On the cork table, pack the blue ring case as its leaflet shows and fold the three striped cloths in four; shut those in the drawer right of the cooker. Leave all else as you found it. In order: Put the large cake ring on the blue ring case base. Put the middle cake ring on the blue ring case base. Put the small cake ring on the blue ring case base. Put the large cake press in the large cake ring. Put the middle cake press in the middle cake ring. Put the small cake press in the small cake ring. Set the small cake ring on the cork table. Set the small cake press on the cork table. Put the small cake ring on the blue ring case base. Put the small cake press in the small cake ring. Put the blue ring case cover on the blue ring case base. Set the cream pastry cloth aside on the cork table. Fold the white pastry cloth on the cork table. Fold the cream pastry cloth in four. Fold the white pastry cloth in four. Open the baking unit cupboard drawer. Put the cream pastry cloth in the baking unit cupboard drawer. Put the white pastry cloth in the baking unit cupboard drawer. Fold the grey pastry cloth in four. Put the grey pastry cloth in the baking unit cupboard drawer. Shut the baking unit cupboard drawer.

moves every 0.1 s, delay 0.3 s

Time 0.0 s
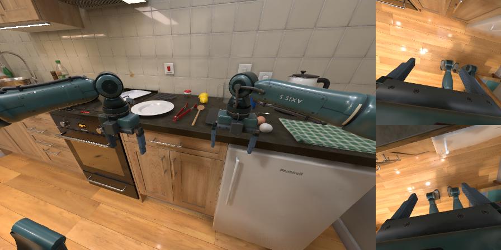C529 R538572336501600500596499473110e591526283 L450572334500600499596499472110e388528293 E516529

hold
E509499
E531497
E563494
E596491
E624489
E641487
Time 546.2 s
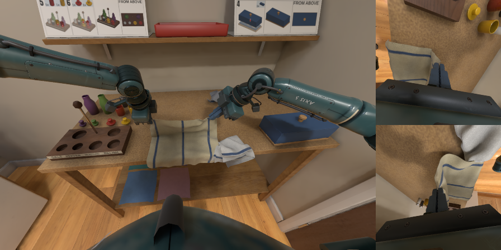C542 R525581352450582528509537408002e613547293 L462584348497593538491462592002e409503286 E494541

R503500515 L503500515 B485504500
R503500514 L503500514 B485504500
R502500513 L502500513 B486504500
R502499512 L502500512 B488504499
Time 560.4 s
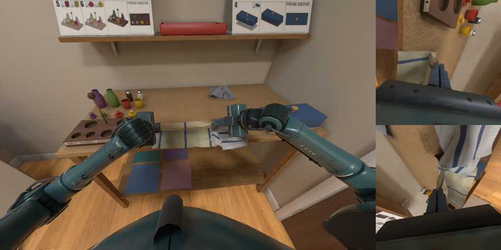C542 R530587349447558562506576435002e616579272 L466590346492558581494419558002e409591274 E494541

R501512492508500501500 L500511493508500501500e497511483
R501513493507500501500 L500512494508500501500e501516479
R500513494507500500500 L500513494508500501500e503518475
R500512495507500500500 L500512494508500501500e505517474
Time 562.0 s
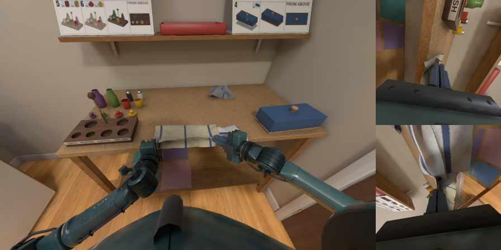C542 R530601342445538575504590457002e617589251 L467603338491530595497405530002e410607248 E494541

R501500499500500500506e495506495 L500501498502500500506e502503492
R500499499500500500503e495507494 L500500499501500500506
Re495507496
R500499500500500500507 L500500500500500500507
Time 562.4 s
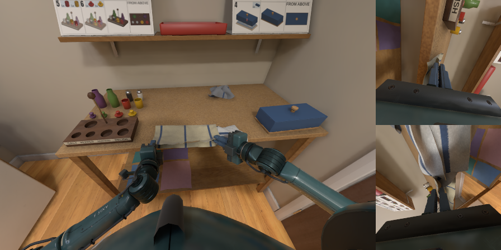C542 R531601341445537575504591458011e616590250 L467604337490525596498403525008e411608245 E494541

R501498499 L500499498
R503497497 L500498496
R505496494e501499492 L500499493501500500500
R506495491500500500503e502499488 L501498491503500500505
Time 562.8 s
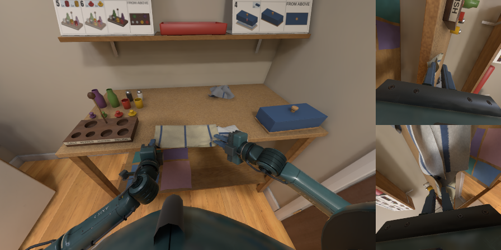C542 R531601341445537575504591458015e614592248 L467603337491524597498403524015e411609244 E494541

R507494488 L502498488504500501500
R508494488 L502498486503500501500
R508494488 L502498486503500500500
R507495490e505495488 L501498489503500500500
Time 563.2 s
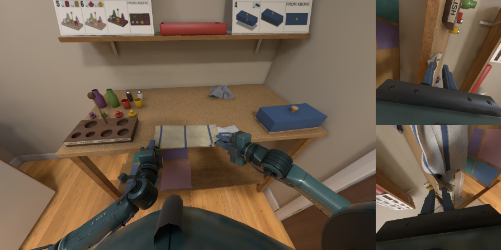C542 R533599337445537575504591458018e616591244 L467603333490521597498402521020e411609240 E494541

R505497493e500500489 L501499492
R503498496500500500503e498503492 L500499495501500500503
hold
hold
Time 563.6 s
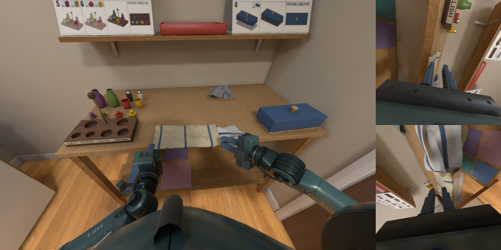C542 R536596333445537575504591458018e618588239 L468602328490518598498402517020e410610237 E494541

hold
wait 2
R497498502494503501500 L501502500501500501500
R494496505489506502503 L501504501503500501500
R492495506487506503500 L500505501504500500500
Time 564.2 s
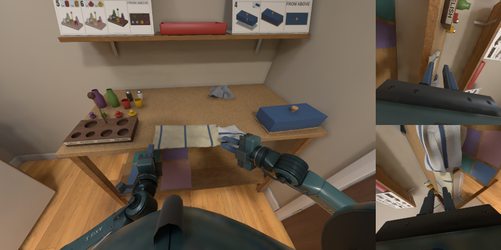C542 R537596333445537575504591458021e618589238 L468602328491517598498401517023e410610236 E494541

R492495505486506504503 L500504501504500500500
R492495505486507504500 L500504500504500501500
R492495505486507503500 L501505501504500501503
R492495506486506503500 L501505501504500500500
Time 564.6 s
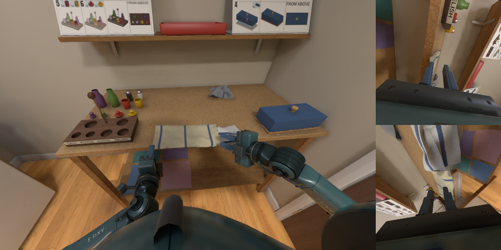C542 R535595334449545573499585447024e614593244 L468603328490514599499401514023e410610235 E494541

R492495506487506503503 L500505500504500500500
R492495505487507503500 L500504500504500501500
R492495505486507503500 L500504501504500501500
R492495505486506504500 L500503501504500500500e503501495
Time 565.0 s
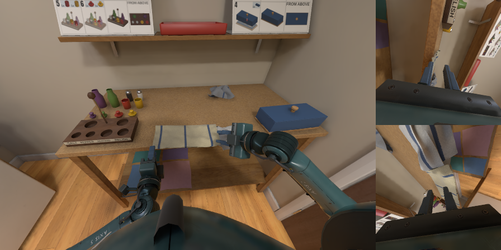C542 R531592336453557567489571431025e607597257 L468605328490508599499400508026e410610234 E494541

R492495505486506504504 L500504501503500500503e507504488
R492495504487507503500 L500503501e508504489
R491494504487507503500 L500503502e505503493
R491494504486506503500 L499502502e503501497
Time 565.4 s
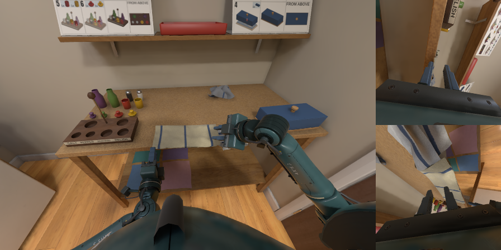C542 R527590338456568559478555420028e599598269 L468607328490502599500400502026e410610233 E494541

R491494505486506503503e486491524 L499501502e502501499
R491494505487506504500e493486523 L500501502e501501500
R491494504487507504500e497483522 L500501503e501501500
R491494504486507503500e497482521 Le502501500
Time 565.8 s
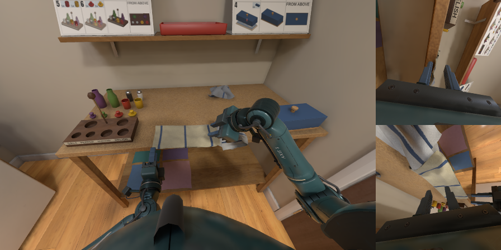C542 R523588340457578546467534412035e590595283 L468608329490501599500400501029e413611229 E494541

R491494504486506503504e496482519 L500501502
R489495505487506504500e495483517 L500501502
R486496506488507504500e494484516 L500501503
R482499507492509502500e492486516 L500501503e502502499
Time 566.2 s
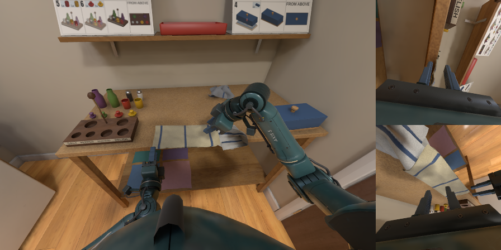C542 R519585342458584534457515411039e588588292 L468608330490500599500400500029e414612230 E494541

R479502509496511500500e490488514 L500501502e503502498
R476504511498513500500e483493513 Le501501498
R474505512499514500500
R473506512499513499500
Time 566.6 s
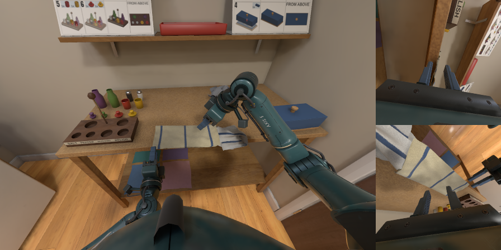C542 R512584345458587527446500416039e585582298 L468609331490500599500400500029e415612229 E494541

R473506512499513499500
R473506511499513499500
R473506511500513500500e478490510
R473505511500513500500e478488510
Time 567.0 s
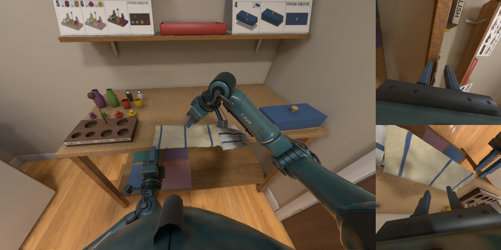C542 R501586350465588532431499428039e574580303 L468609331490500599500400500029e415612229 E494541

R473506511499513499500e476486510
R472506511499513499500e475485510
R473505511499513500500e473486508
R473506511499513500500e473484507
